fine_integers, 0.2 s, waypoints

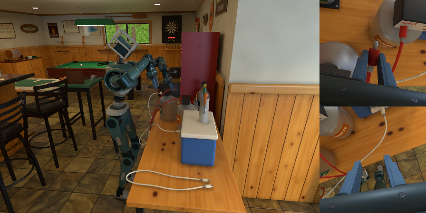R 364 -229 1227, 30 -4 -95, -14 -99 0, 40. L 469 59 1124, 45 -13 -88, -15 -99 7, 17. Base. Camera 581 -1627 1605, -13 93 -36, 99 13 -1
36397,-22897,122747,30779,-2249,4733,4010,46878,5870,112428,29470,-1923,7209,1738,0,0,0

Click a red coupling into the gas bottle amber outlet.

36434,-22874,122746,30785,-2246,4726,4010,50051,6365,111786,29655,383,6879,16,-1,-2,0
